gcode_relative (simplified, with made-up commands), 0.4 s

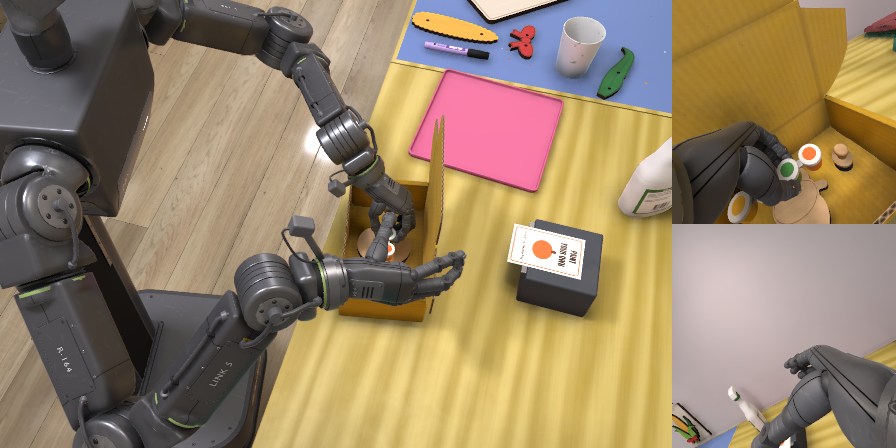R 565 -206 385, 51 84 -19, 86 -52 4, 81, tips 13 -10 103, 18 89 104, 3 90 105, -11 90 102, -24 88 86. L 532 6 76, -3 -27 -96, -99 11 0, 19, tips 12 -21 104, 18 -53 105, 3 -51 105, -11 -48 102, -24 -50 92. Base. Camera 508 -674 1091, -6 56 -82, 100 10 0

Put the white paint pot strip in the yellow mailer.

T1 G91 G1 X27.8 Y24.4 Z-7.7 A6.6 B-2.5 C-2.3 S80.6
T2 G91 G1 X0.1 Y-0.2 Z-18.3 A0.0 B0.0 C0.0 S3.8
